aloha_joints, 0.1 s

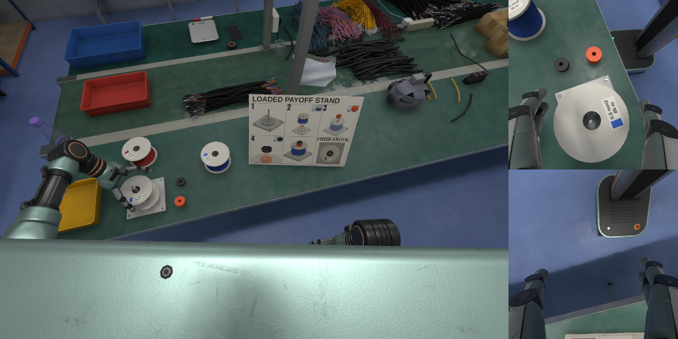R joints -42 6 135 4 -93 -86, 197 -250 143, 0 0 -100, 0 100 0, 126, tips 0 -75 146, 12 74 147, -12 74 147. L joints 2 40 73 64 -88 -21, 395 423 116, -6 -42 -91, -99 13 0, 126, tips 0 75 145, 12 -74 146, -12 -74 146. Torso joints 851. Base. Camera 114 2 842, 45 1 -89, 2 -100 0
[0.043, 0.700, 1.283, 1.125, -1.543, -0.361, 1.00, 0.000, 0.075, 0.145, 0.012, -0.074, 0.146, -0.012, -0.074, 0.146, -0.726, 0.100, 2.348, 0.074, -1.619, -1.501, 1.00, 0.000, -0.075, 0.146, 0.012, 0.074, 0.147, -0.012, 0.074, 0.147, 0.851, 0.000, 0.000, 0.000]

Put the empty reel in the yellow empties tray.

[0.095, 0.714, 1.134, 1.195, -1.537, -0.450, 1.00, 0.000, 0.075, 0.145, 0.012, -0.074, 0.146, -0.012, -0.074, 0.146, -0.726, 0.103, 2.348, 0.076, -1.619, -1.498, 1.00, 0.000, -0.075, 0.146, 0.012, 0.074, 0.147, -0.012, 0.074, 0.147, 0.851, 0.000, 0.000, 0.000]
